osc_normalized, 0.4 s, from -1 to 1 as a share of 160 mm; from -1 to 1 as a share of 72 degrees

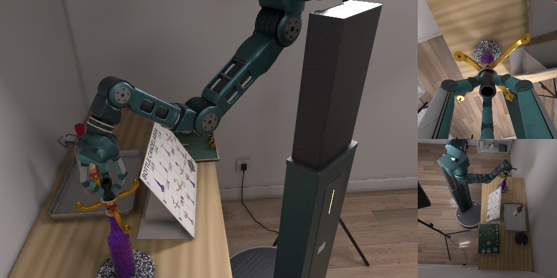R 163 565 350, 0 0 -100, 5 -100 0, 22, tips 0 -19 152, 18 10 152, -16 9 153. Base. Camera -511 856 901, 61 -59 -52, -70 -71 -2

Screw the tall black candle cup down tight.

[-0.002, -0.005, -0.003, -0.004, 0.007, 0.445, 0.63, 0.000, -0.030, 0.009, 0.036, 0.021, 0.010, -0.039, 0.026, 0.014, 0.000, 0.000, 0.000]
